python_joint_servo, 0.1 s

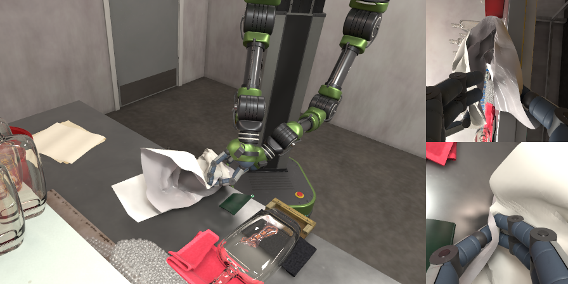R joints 14 29 97 3 -93 91, 677 -450 824, 26 -69 -68, -52 -69 50, 0, tips 0 -7 146, 12 4 148, -12 3 146. L joints -46 25 73 22 -50 -29, 533 -377 768, 36 -93 3, 1 -2 -100, 32, tips 0 25 145, 12 -24 147, -12 -24 146. Torso joints 412. Camera 1350 -570 1403, -83 13 -55, 11 99 7
right.servo_j([0.241, 0.507, 1.687, 0.047, -1.625, 1.597])
right.gripper.move(0.000)
right.move_thumb(0.000, -0.007, 0.146)
right.move_index(0.012, 0.004, 0.148)
right.move_middle(-0.012, 0.003, 0.146)
left.servo_j([-0.811, 0.429, 1.268, 0.392, -0.871, -0.513])
left.gripper.move(0.032)
left.move_thumb(0.000, 0.025, 0.145)
left.move_index(0.012, -0.024, 0.147)
left.move_middle(-0.012, -0.024, 0.146)
torso.move(0.412)

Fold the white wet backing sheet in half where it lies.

right.move_thumb(0.000, 0.008, 0.139)
right.move_index(0.012, -0.010, 0.141)
right.move_middle(-0.012, -0.006, 0.142)
left.servo_j([-0.812, 0.434, 1.267, 0.377, -0.892, -0.501])
left.gripper.move(0.023)
left.move_thumb(0.000, 0.020, 0.145)
left.move_index(0.012, -0.019, 0.147)
left.move_middle(-0.012, -0.020, 0.146)
